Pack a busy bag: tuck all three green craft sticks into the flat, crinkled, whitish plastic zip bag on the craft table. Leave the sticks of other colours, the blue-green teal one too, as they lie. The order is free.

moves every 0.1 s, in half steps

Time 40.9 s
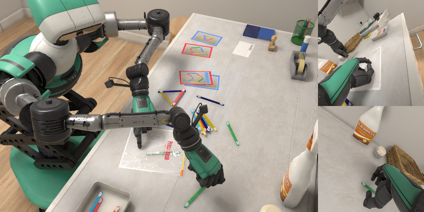C543 R539700387498600501578502437018t517521607i518564608m506543574r490541566l479539560e434649395 L490710439505597476478524594000t532422594i528390621m506460564r490462558l478462555e502665556

R507544483499516494500t501508500i500499500 Li500503501
R503530494t500504498i501493497m500500499r500500499l500500499
Rt499500500i500500499m499500500r500499500l500500499
R500502502498500500500t500503500i500502500m500500501l500501500
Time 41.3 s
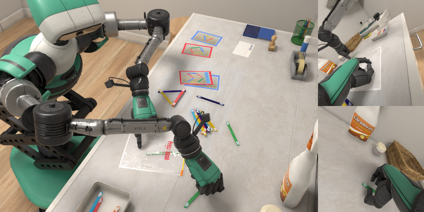C543 R539705386500600500575500434012t517526606i518562606m506543574r490540566l479539559e435652395 L490710439505597476478524594000t532422594i529390621m506460564r490462558l478462555e502665556

Rm500500501l500500501
Rt501505498i501495498m500500499r500500499l501500500
Rt501511495i502487494m500500497r500500497l500500497
Rt500500501i499501501m500501500r500501500l501500500
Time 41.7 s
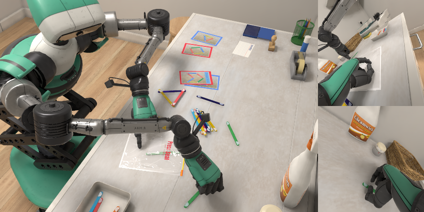C543 R539706386500600500575500434000t518535603i519556604m506543572r490540564l479539558e435652395 L490710439505597476478524594000t532422594i529390621m506460564r490462558l478462555e502665556

R496502499i499506503m500500501l500500501 Li500502501
R494506501t500495503m500500502
R494510501
R496510501
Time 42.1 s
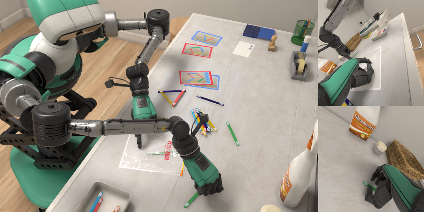C543 R538707386500600500575500434009t518530607i518564608m506543574r490541566l479539560e434652394 L490710439505597476478524594000t532422594i529390621m506460564r490462558l478462555e502665556

R498510500
R498510500
R500508500
R500506500
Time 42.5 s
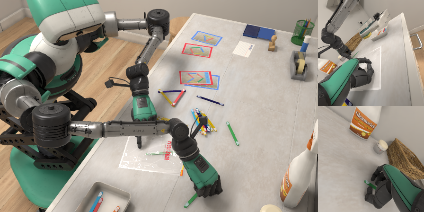C543 R538709386500600500575500434009t518530607i518564608m506543574r490541566l479539560e434653394 L490710439505597476478524594000t532422594i529390621m506460564r490462558l478462555e502665556

R500506500
R500508500
R500500500
hold
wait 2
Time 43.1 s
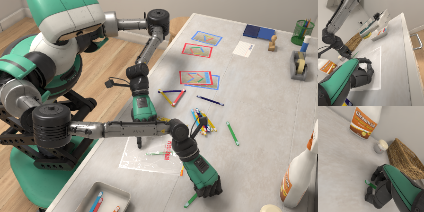C543 R538709386500600500575500434009t518530607i518564608m506543574r490541566l479539560e434653394 L490710439505597476478524594000t532422594i529390621m506460564r490462558l478462555e502665556

hold
Ri499500501
Rt500501500
Rt500505500i500495501
Ri501495500
Ri501494500
Rt500502500i501494500
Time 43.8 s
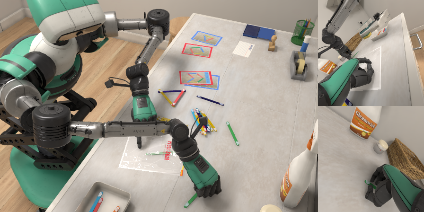C543 R538709386500600500575500434001t518535607i519558608m506543574r490541566l479539560e434653394 L490710439505597476478524594000t532422594i529390621m506460564r490462558l478462555e502665556

hold
Rt500501500i501495500 Li499502501
Rt500498499i500499499
Rt500501498i500497498m500500498r500500498l500500499
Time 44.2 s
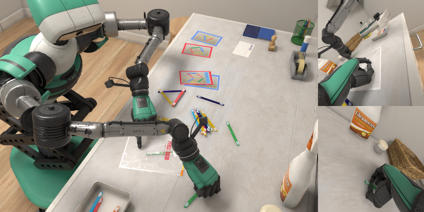C543 R538709386500600500575500434000t518534606i519555608m506543574r490541566l479539560e434653394 L490710439505597476478524594000t532422594i528390621m506460564r490462558l478462555e502665556

Rm500500497r500500497l501500497
Rt500503499m500500497
Rm500500497r500500497l501500497
Rm500500497r500500497
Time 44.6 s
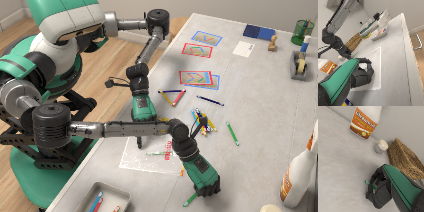C543 R538709386500600500575500434000t518535606i519555608m506544570r490540562l479539556e434653394 L490710439505597476478524594000t532422594i528390621m506460564r490462558l478462555e502665556

Rm500500497l500500498 Li500503501
R500494500m500500497r500501498l500501498
R500484500
R503472505500504498500
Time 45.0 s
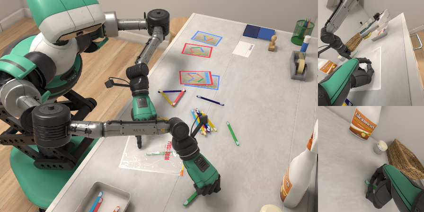C543 R538707386500600500575500434000t518535606i519555608m506544567r490541560l479540554e434653394 L490710439505597476478524594000t532422594i529390621m506460564r490462558l478462555e502665556

R504466511501510496500
R507466517503520492500 L500500500
R511470520504532489500 Li500502501
R516472527505544483500
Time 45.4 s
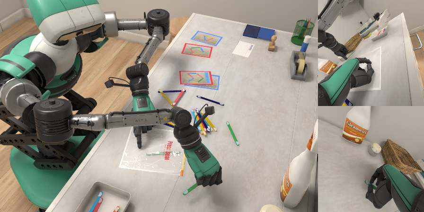C543 R540701390507600502562497421000t518535606i519555608m506544567r490541560l479540554e436650396 L490710439505597476478524594000t532422594i529390622m506460564r490462558l478462555e502665556

R518472536505550481500e527484533 L500502500
R522474546506556479500e537484547
R526476551506562477500e547492559
R527484553506562477500e551500568
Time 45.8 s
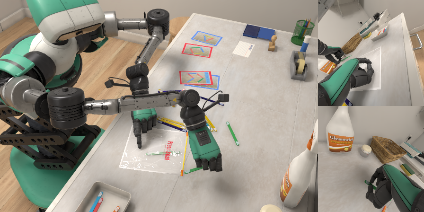C543 R546695399523597500523494403000t518535606i519555608m506544567r490541560l479540554e443647405 L490710439505597476478524594000t532422594i529390622m506460564r490462558l478462555e502665556

R527490553506560477500
R522494546506556479500
R518498538505550481500 L500500502
R511502528503542484500
